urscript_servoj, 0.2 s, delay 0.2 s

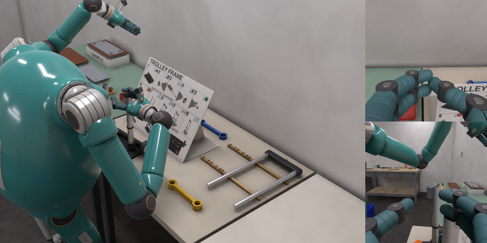R joints 14 26 -20 128 101 -58 33, 275 29 1027, -6 100 3, 100 6 6, 35, tips 0 -27 146, 12 25 147, -12 27 147. L joints 48 55 -2 119 51 -95 122, 541 298 1138, 77 -9 -64, -11 -99 1, 0, tips 0 11 143, 12 1 145, -12 1 145. Torso joints 486. Base. Camera -503 -1274 1823, 54 66 -52, 77 -64 -1
servoj([0.2474, 0.4512, -0.3572, 2.2294, 1.7679, -1.0039, 0.5717]) # right
rq_move(183) # right
set_thumb([0.000, -0.027, 0.146]) # right
set_index([0.012, 0.025, 0.147]) # right
set_middle([-0.012, 0.027, 0.147]) # right
servoj([0.8428, 0.9640, -0.0397, 2.0709, 0.8818, -1.6571, 2.1299]) # left
rq_move(255) # left
set_thumb([0.000, 0.011, 0.143]) # left
set_index([0.012, 0.001, 0.145]) # left
set_middle([-0.012, 0.001, 0.145]) # left
set_torso([0.486])
set_base([0.000, 0.000, 0.0000])

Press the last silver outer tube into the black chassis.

servoj([0.2372, 0.4524, -0.3641, 2.2053, 1.7670, -1.0140, 0.5727]) # right
rq_move(185) # right
set_index([0.012, 0.026, 0.147]) # right
set_middle([-0.012, 0.024, 0.147]) # right
servoj([0.8518, 0.9669, -0.0360, 2.0707, 0.8846, -1.6602, 2.1300]) # left
set_thumb([0.000, 0.014, 0.144]) # left
set_index([0.012, -0.002, 0.146]) # left
set_middle([-0.012, -0.002, 0.146]) # left
set_torso([0.484])
